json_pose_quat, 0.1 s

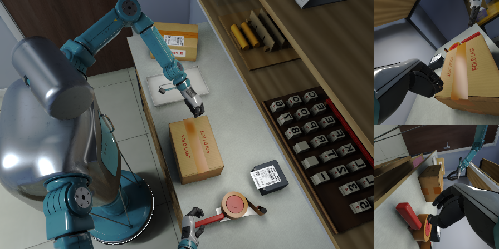R 419 -316 119, 64 18 -75, -3 98 21, 27, tips 16 28 123, 21 68 124, 4 71 125. L 503 129 164, 13 -20 -97, -59 77 -23, 0, tips 15 -44 122, 22 -53 126, 4 -50 125. Base. Camera 292 -455 1161, 14 47 -87, 98 -22 4
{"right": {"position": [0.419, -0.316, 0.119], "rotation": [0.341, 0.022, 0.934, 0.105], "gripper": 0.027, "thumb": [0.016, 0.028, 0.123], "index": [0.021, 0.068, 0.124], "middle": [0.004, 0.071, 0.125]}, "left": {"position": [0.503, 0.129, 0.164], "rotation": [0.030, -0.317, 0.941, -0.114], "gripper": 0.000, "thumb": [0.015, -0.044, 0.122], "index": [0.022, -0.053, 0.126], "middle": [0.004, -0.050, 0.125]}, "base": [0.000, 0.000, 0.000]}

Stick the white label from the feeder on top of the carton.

{"right": {"position": [0.420, -0.315, 0.131], "rotation": [0.342, 0.065, 0.929, 0.124], "gripper": 0.020, "thumb": [0.016, 0.038, 0.121], "index": [0.021, 0.061, 0.123], "middle": [0.004, 0.067, 0.124]}, "left": {"position": [0.502, 0.129, 0.164], "rotation": [0.030, -0.318, 0.941, -0.113], "thumb": [0.015, -0.044, 0.123], "index": [0.022, -0.052, 0.125], "middle": [0.004, -0.049, 0.125]}}
